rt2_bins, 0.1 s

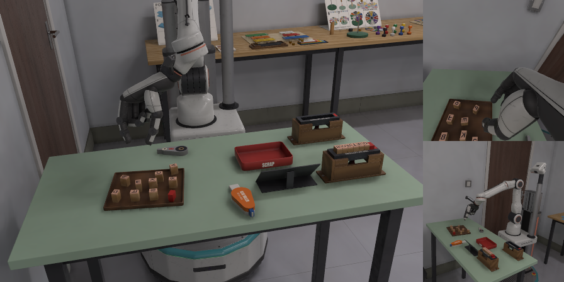R 543 -191 131, 37 -14 -92, -37 -93 -1, 25, tips 21 34 177, 22 99 178, 9 62 106, -14 57 94, -30 55 85. Camera 1561 -75 610, -89 8 -45, 11 99 -5

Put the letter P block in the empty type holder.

0 134 121 120 127 128 124 209 128 128 128 128 128 128 128 128 128 128 128 128 128 128 128
